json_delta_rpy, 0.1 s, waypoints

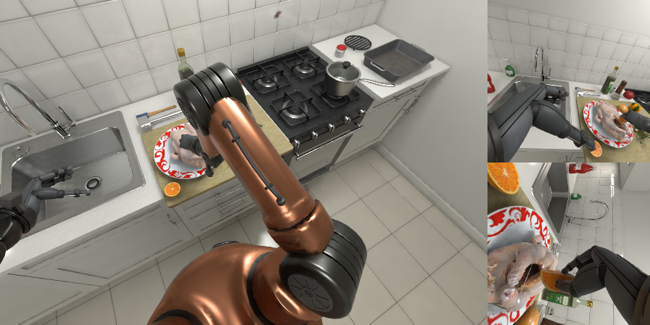R 590 -111 168, 63 -31 -71, 59 79 17, 7, tips 12 24 104, 14 49 105, 5 38 53, -8 36 47. L 455 199 359, 24 -81 -54, -94 -33 7, 81, tips 13 10 103, 18 -89 104, 3 -89 105, -11 -90 102. Camera 42 -34 827, 48 -26 -84, -48 -88 0

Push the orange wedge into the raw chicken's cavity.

{"right": {"position": {"x": 8.3, "y": 3.0, "z": -16.4}, "rotation": {"roll": 2.4, "pitch": -4.3, "yaw": -7.2}, "grip": 0.00, "thumb": {"thumb_x": 0.9, "thumb_y": 9.6, "thumb_z": -2.5}, "index": {"index_x": 1.4, "index_y": -9.3, "index_z": -3.4}, "middle": {"middle_x": 0.0, "middle_y": 0.0, "middle_z": -0.1}, "ring": {"ring_x": 0.0, "ring_y": -0.1, "ring_z": 0.3}}, "left": {"position": {"x": -0.3, "y": 0.1, "z": 0.3}}}
